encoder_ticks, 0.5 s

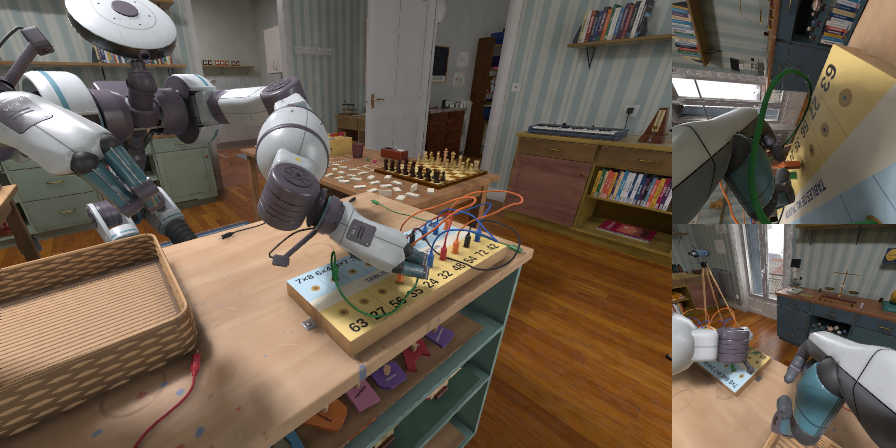R joints 102 67 -46 107 84 -69 47, 766 -308 231, 0 47 -88, 100 -1 -1, 11, tips 24 36 133, 26 80 135, 9 54 93. L joints 131 0 -114 55 44 -80 44, 1015 -4 66, 16 75 -64, -99 14 -8, 5, tips 24 -41 133, 26 -76 135, 9 -55 91. Torso joints 279. Camera 1193 -467 372, -53 74 -41, 82 58 -2
3208,2809,1530,3271,3003,1266,2578,11,24,36,133,26,80,135,9,54,93,3538,2044,751,2678,2548,1135,2553,5,24,-41,133,26,-76,135,9,-55,91,279

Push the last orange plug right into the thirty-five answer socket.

3208,2809,1530,3271,3002,1266,2578,11,24,35,133,26,81,135,9,55,93,3541,2047,754,2682,2549,1133,2550,5,24,-40,133,26,-77,135,9,-55,93,279
